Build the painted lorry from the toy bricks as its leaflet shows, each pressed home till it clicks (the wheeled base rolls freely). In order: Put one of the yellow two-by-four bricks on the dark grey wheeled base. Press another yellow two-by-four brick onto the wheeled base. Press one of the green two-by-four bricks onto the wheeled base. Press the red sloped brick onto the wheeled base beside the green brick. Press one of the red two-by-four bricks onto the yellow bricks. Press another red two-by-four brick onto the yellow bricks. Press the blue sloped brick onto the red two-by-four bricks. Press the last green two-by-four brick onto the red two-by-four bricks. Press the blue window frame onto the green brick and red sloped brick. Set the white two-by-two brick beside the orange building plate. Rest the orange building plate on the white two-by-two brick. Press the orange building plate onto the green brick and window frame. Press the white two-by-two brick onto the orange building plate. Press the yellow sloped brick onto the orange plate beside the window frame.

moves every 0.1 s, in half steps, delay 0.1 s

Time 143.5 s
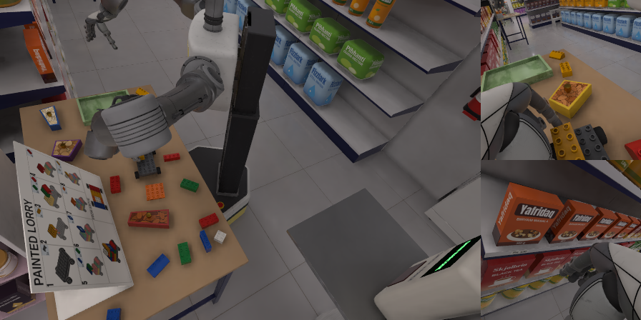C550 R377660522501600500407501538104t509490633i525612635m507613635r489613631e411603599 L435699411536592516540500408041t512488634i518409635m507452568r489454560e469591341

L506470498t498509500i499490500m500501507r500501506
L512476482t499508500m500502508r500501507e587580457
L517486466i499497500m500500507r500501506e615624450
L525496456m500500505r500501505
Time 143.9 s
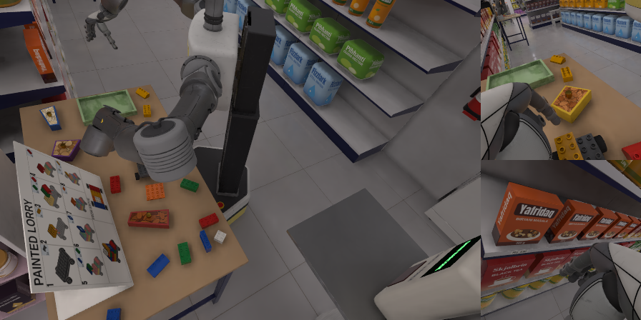C550 R377660522501600500407501538104t509490633i525612635m507613635r489613631e411603599 L435694408536592516540500408054t511497634i517400636m507454576r489455566e483600334

L525506450r500501504
L517512464m500500502
L508516488
L502522500
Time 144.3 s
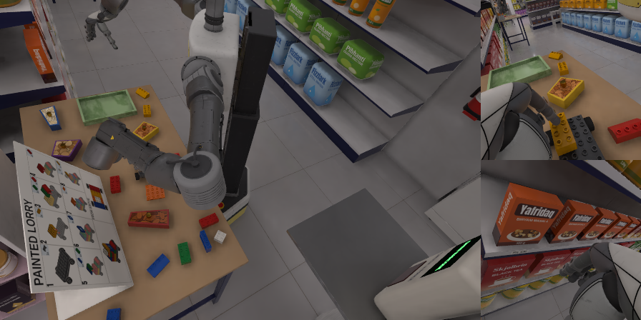C550 R377659522501600500407501538104t509490633i525612635m507613635r489613631e411603599 L439696400536592516541500409055t511498634i516400636m507453580r489456571e501618331

L502526502
L506530500e474482500
L508532498i498512502e468478502
L508530496i497519503
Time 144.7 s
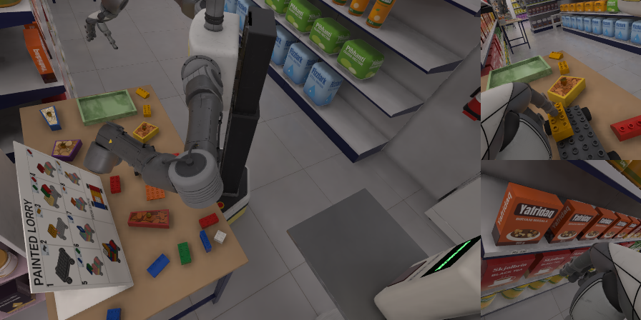C550 R377659522501600500407501538104t509490633i525612635m507613635r489613631e411603599 L439699400535592519540504409064t511498634i520383632m507453580r489456571e498618330

Li497527505
L508514496i495533506
L510504498i494537505
L510498498i494539504
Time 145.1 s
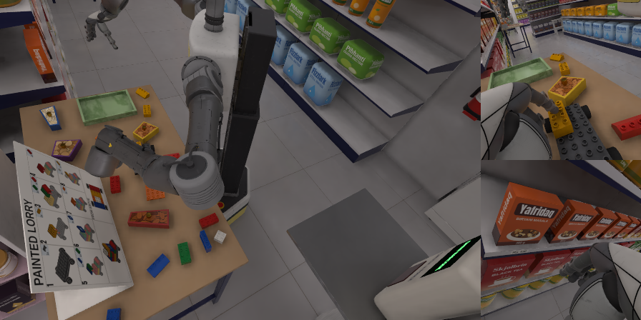C550 R377660522501600500407501538104t509490633i525612635m507613635r489613631e411603599 L438700400534592521541506409063t511498634i522385632m507453580r489456571e499619330

L510496498i495535502
L508494500i496526500
L506486500i497512499
L504482500i498499500
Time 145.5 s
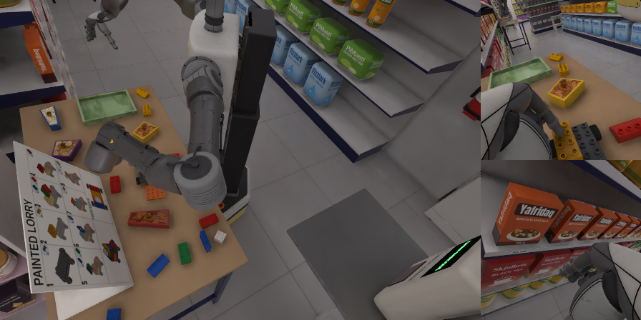C550 R377660522501600500407501538104t509490633i525612635m507613635r489613631e411603599 L439697400535592518540503409044t511498634i516423635m507453580r489456571e501619331

Li499485501
Li500480500
Li501483500
Li501491499
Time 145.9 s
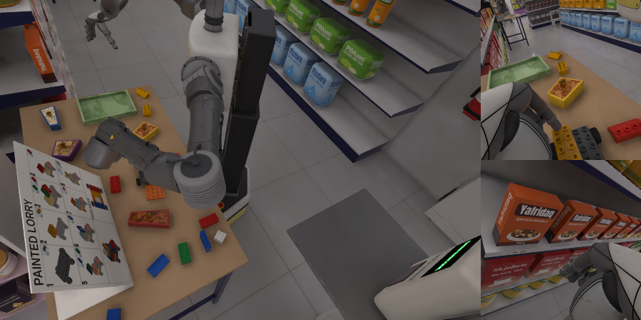C550 R377659522501600500407501538104t509490633i525612635m507613635r489613631e411603599 L439695400536592516540500408052t511498634i515407636m507453580r489456571e501618331

L500484500i501496500
L498460496
L488434484498500504500
L471412466496500508500
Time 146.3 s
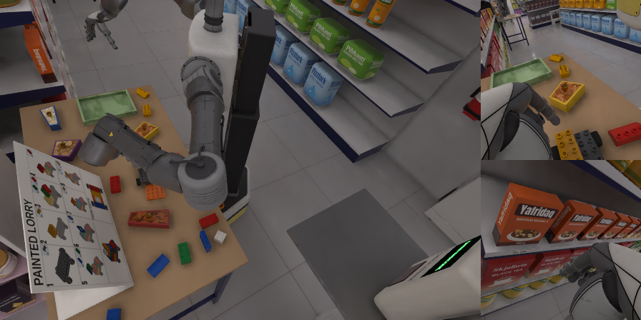C550 R377659522501600500407501538104t509490633i525612635m507613635r489613631e411603599 L438689399536592515540500408055t511498634i516400636m507453580r489456571e503619331

L467392460494500514500e514510502
L477380464492500518500e518512502
L498376476490500520500e516518502
Re498502500 L512372488490502520500e512512502
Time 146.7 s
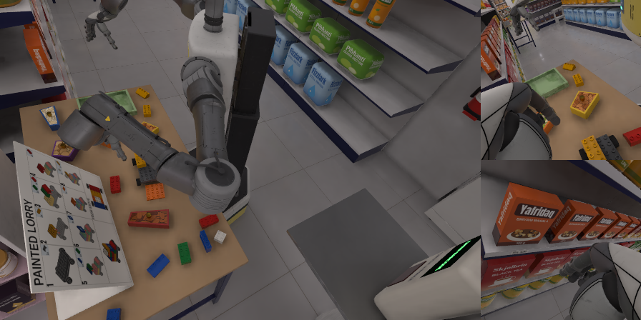C550 R377659522501600500407501538104t509490633i525612635m507613635r489613631e411603599 L432666390524597511541500409055t511498634i516400636m507453580r489456571e508624331

Re498506500 L520372496490502520500e502504500
Re498506500 L524370498490500520500e494496498
L526376496492500516500e486486498
L524388494494502514500e482478498
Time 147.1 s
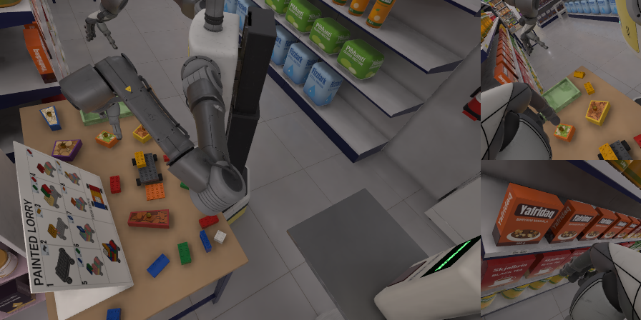C550 R377659522501600500407501538104t509490633i525612635m507613635r489613631e411604599 L436638388507600503541500409055t511498634i516400636m507453580r489456571e511626331

Re500496500 L520410494496502510500e480478500
L516438498496500506500
L510464500
L506486500
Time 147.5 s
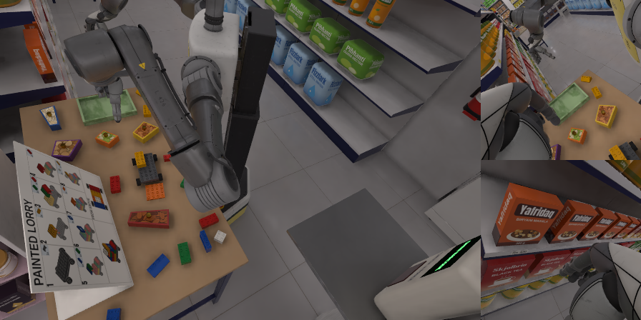C550 R377659522501600500407501538104t509490633i525612635m507613635r489613631e411603599 L439621386499600499541500409055t511498634i516400636m507453580r489456571e508623331

hold
hold
hold
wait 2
L502498504
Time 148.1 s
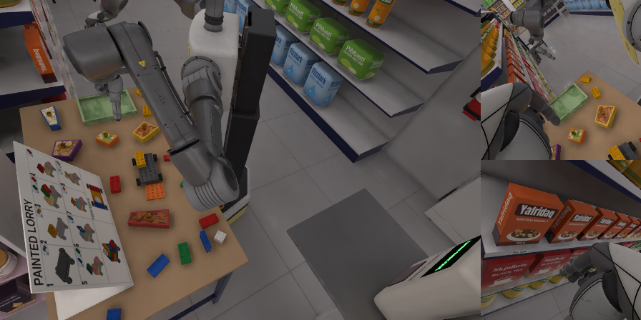C550 R377659522501600500407501538104t509490633i525612635m507613635r489613631e411603599 L439620386500600500541499409055t511498634i516400636m507453580r489456571e507622331

hold
L502498504
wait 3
Rr500498500
Rr499479500
Ri501500500r499445485
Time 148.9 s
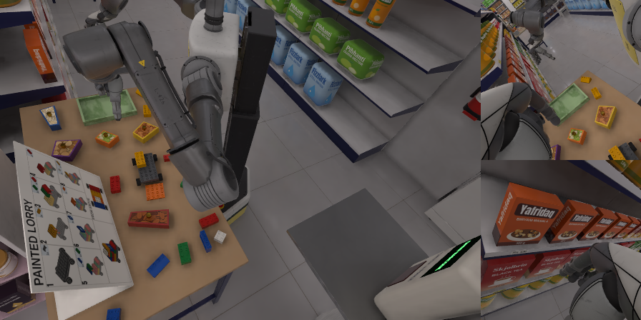C550 R377659522501600500407501538104t509490633i525612635m507613635r489613631e411603599 L439620387500600499541499409055t511498634i516400636m507453580r489456571e507622331

Rr500438458
Rr501457444
Rr502485458
hold
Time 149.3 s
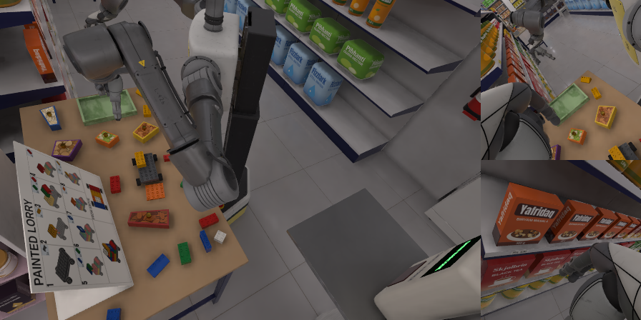C550 R377659522501600500407501538104t509490633i526612635m507613635r488545591e411603599 L439620387500600500541499409055t511498634i516400636m507453580r489456571e507622331

Rr501500494
hold
B499502504
B497505513
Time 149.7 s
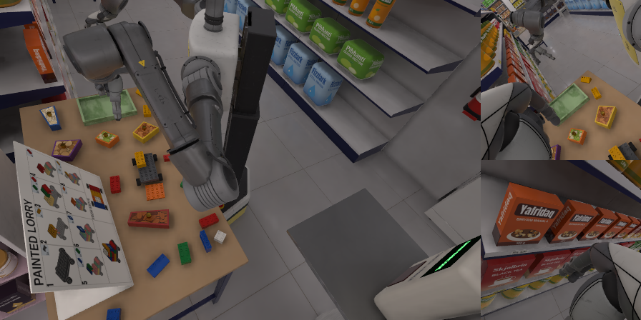C550 R377659522501600500407501538104t509490633i526612635m507613635r490543571e411603599 L439620387500600500541499409055t511498634i516400636m507453580r489456571e507622331

B494508522
B492511531
B490514539
B488517547
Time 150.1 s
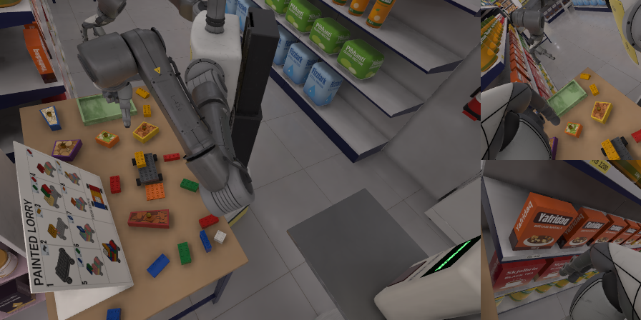C550 R377660511501600500405501532104t509490633i526612635m507613635r490543571e406603589 L448620379500600499546499411055t511498634i516400636m507453580r489456571e519622328

B486519554
B484521561
B482523567
B481525571
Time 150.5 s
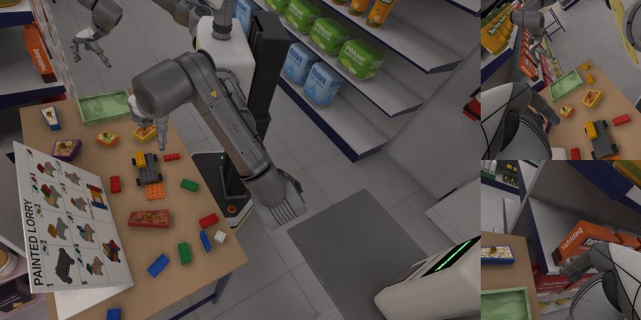C550 R381660480501600500401501516104t509490633i526612635m507613635r490543571e396603562 L472620363500600500560499420055t511498634i516400636m507453580r489456571e551622323

B480526575
B479527578
B479528580
B479528580
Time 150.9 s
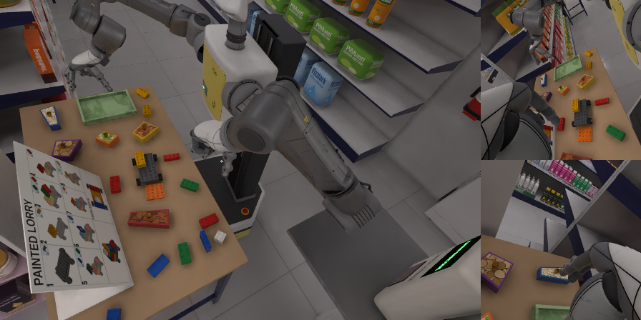C550 R395660440501600500400501493104t509490633i526612635m507613635r490543571e391603524 L510620346500600500577500436055t511498634i516400636m507453580r489456571e596622326

B478527580
B479527578
B480526576
B481525572
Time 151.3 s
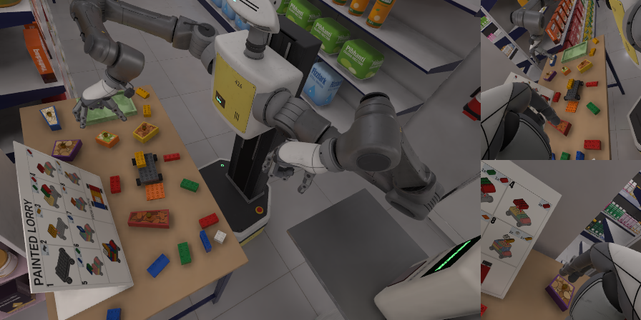C550 R419659402501600501405501469104t509490633i526612635m507613635r490543571e395603482 L554620339500600500590500457055t511498634i516400636m507453580r489456571e642622340

B482524567
B484522561
B485519555
B487517548
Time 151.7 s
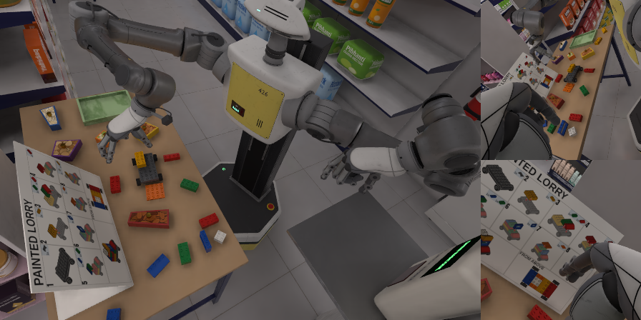C550 R447659375500600501414501450104t509490633i526612635m507613635r490543571e406603448 L592620341500600500597500476055t511498634i516400636m507453580r489456571e677622361

B490514540
B492511532
B494508523
B497505514
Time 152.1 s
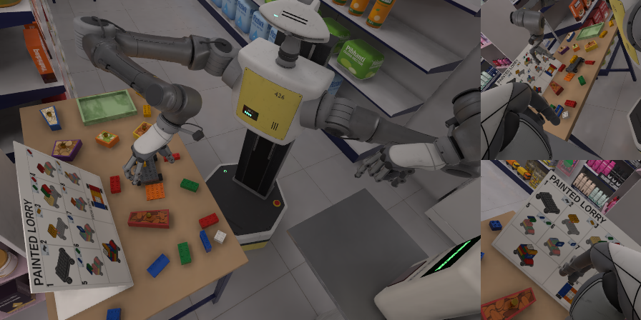C550 R466659362500600501421501439104t509490633i526612635m507613635r490543571e416603429 L614620347500600500599500489055t511498634i516400636m507453580r489456571e696622377

hold
hold
hold
hold
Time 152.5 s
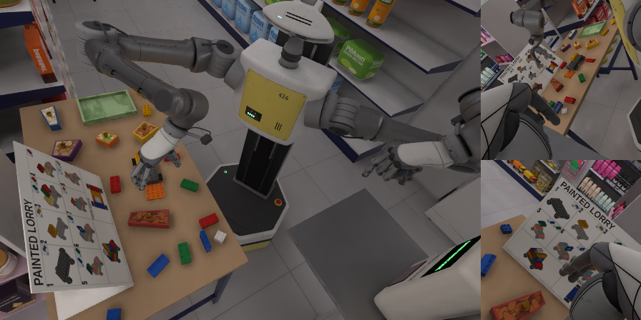C550 R469660359500600501422501437104t509490633i526612635m507613635r490543571e419603426 L618620348500600500600500491055t511498634i516400636m507453580r489456571e700622380

hold
hold
hold
R496500506500502500500t500502501i500499500
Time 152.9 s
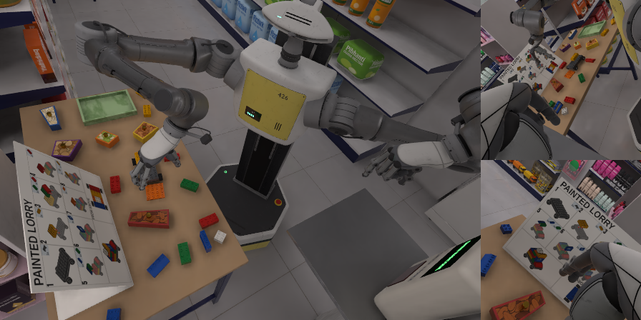C550 R470659359500600501422501437104t509490633i526612635m507613635r490543571e419603425 L618620348500600500600500491055t511498634i516400636m507453580r489456571e700622380

R480502520500510500500t501506501i500496501m500496500
R461508537500522500500t501509501i500493501m500493500
R439520559500534500500t502510500i500491500m500490500e481490552
R423532575500544500500i500496500m500495500e479488566
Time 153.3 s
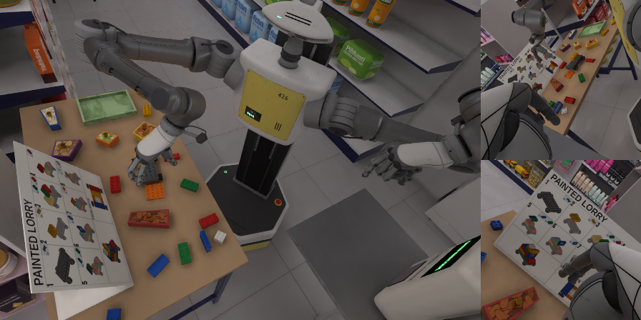C550 R465660363500600501417501444098t509495634i526608636m506609635r490543571e417604429 L618620348500600500600500491055t511498634i516400636m507453580r489456571e699622380

R419538585500550500500i500498499m500495500e477506570
R421544589500552500500t500497499i500497500m500496500e477516572
R423544591500554502500t500500499e485500570
R427544593502554502500t500505500i500499500m500499500e489498568
